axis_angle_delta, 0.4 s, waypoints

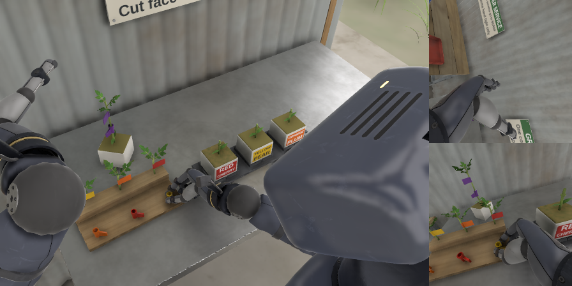R 546 -27 26, 38 67 -64, 89 -46 4, 0, tips 15 37 124, 16 56 126, 6 44 70, -10 40 62, -21 39 56. L 511 204 508, 83 -55 11, -55 -75 38, 96, tips 15 12 123, 21 -106 124, 4 -106 125, -13 -107 122, -28 -104 102. Camera 1 228 858, 56 -39 -73, -55 -83 2

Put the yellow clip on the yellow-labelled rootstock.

right position: 0.0 0.0 0.4; gripper: 0.0; thumb: 0.1 0.7 -0.1; index: 0.1 -0.7 -0.2; middle: 0.0 0.0 -0.4; ring: 0.0 0.1 -0.3; little: 0.0 0.1 -0.3
left position: 0.0 0.0 0.0
